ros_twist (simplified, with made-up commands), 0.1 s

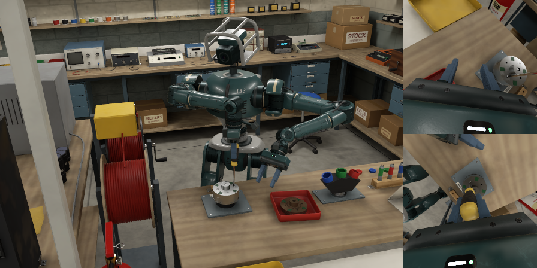R 454 111 245, 0 1 -100, 98 18 0, 29. L 492 248 154, 66 -25 -70, -35 -94 0, 52. Base. Camera 1789 441 962, -86 -30 -42, -32 95 -3

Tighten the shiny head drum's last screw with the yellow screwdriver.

right_twist: {linear: {x: 0.000, y: 0.000, z: 0.000}, angular: {x: 0.00, y: 0.00, z: 0.00}}
right_gripper: {position: 0.000}
left_twist: {linear: {x: 0.000, y: 0.000, z: 0.000}, angular: {x: 0.00, y: 0.00, z: 0.00}}
left_gripper: {position: 0.052}
cmd_vel: {linear: {x: 0.000, y: 0.000}, angular: {z: 0.00}}
